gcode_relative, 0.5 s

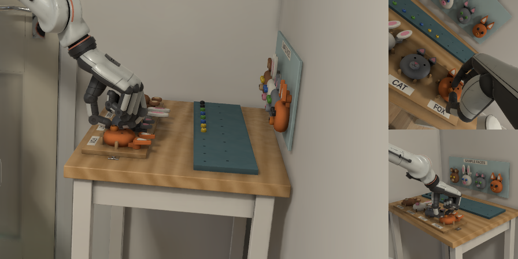R 421 -227 31, -1 0 -100, 92 -39 -1, 5, tips 22 47 154, 26 82 156, 9 64 89, -14 60 80, -31 59 73. Base. Camera -6 -1597 460, 40 87 -28, 92 -39 8

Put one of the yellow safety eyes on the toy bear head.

G91 G1 X75.2 Y17.1 Z16.3 A0.3 B0.0 C8.4 S5.8
M100 (thumb) 2.2 1.1 0.1
M100 (index) -0.9 3.8 0.9
M100 (middle) 0.0 -1.4 12.1
M100 (ring) 0.2 -2.3 6.3
M100 (little) 0.3 -3.7 8.9
